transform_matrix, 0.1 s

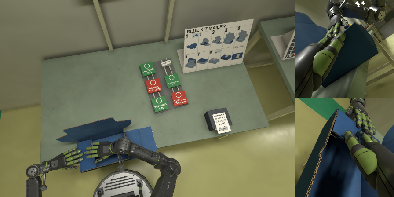R 363 -47 849, 4 8 -100, 10 99 8, 36, tips 55 104 74, 27 149 90, 4 161 91, -19 149 91, -40 123 85. L 362 133 804, 10 -71 -70, -6 69 -72, 30, tips 56 -104 75, 26 -142 98, 4 -154 102, -19 -143 99, -40 -122 85. Base. Camera 252 -264 1945, 33 -7 -94, -21 -98 0
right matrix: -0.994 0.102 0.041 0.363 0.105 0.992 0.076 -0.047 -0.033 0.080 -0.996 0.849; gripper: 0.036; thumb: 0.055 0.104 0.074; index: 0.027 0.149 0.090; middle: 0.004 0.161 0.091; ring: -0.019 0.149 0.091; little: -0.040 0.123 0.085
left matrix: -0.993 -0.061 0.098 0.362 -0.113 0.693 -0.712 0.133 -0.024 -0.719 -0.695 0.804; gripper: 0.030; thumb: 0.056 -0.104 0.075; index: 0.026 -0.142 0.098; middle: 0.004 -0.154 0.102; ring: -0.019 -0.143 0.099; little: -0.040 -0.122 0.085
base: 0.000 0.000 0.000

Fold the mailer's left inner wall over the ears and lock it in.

right matrix: -0.996 0.093 0.002 0.359 0.093 0.995 -0.023 -0.032 -0.004 -0.023 -1.000 0.813; gripper: 0.024; thumb: 0.056 0.104 0.074; index: 0.027 0.144 0.096; middle: 0.005 0.153 0.102; ring: -0.018 0.145 0.095; little: -0.040 0.122 0.085
left matrix: -0.994 -0.077 0.084 0.362 -0.113 0.736 -0.668 0.134 -0.011 -0.673 -0.740 0.787; gripper: 0.015; thumb: 0.056 -0.104 0.074; index: 0.026 -0.123 0.114; middle: 0.005 -0.151 0.103; ring: -0.019 -0.139 0.103
